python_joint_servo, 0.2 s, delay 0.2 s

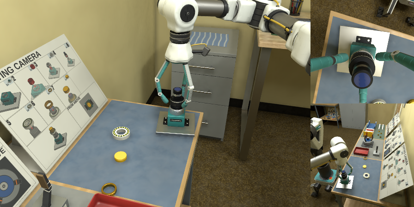R joints 101 73 -84 114 -85 98 146, 449 -308 104, 0 1 -100, 26 97 1, 57, tips 0 -35 199, 31 16 199, -29 19 199. Torso joints 246. Base. Camera 319 485 582, 21 -82 -52, -97 -25 0
arm.servo_j([1.765, 1.274, -1.464, 1.984, -1.490, 1.712, 2.551])
arm.gripper.move(0.057)
arm.move_thumb(0.000, -0.035, 0.199)
arm.move_index(0.031, 0.016, 0.199)
arm.move_middle(-0.029, 0.019, 0.199)
torso.move(0.246)
base.move(0.000, 0.000, 0.000)

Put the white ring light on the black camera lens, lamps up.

arm.servo_j([1.784, 1.263, -1.447, 1.971, -1.471, 1.742, 2.465])
arm.gripper.move(0.075)
arm.move_thumb(0.000, -0.046, 0.199)
arm.move_index(0.041, 0.023, 0.199)
arm.move_middle(-0.040, 0.023, 0.199)
